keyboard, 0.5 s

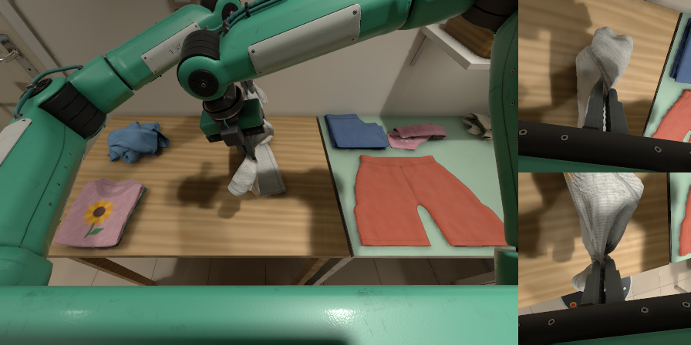R -25 351 325, 25 96 10, 97 -25 -2, 4. L -29 353 577, 25 96 13, 97 -25 -1, 4. Base. Head 0 53. Camera 597, 0 80 60, 100 0 0

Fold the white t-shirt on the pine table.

R> a50 f49 k1 j3 x4 L> a50 f50 k1 j3
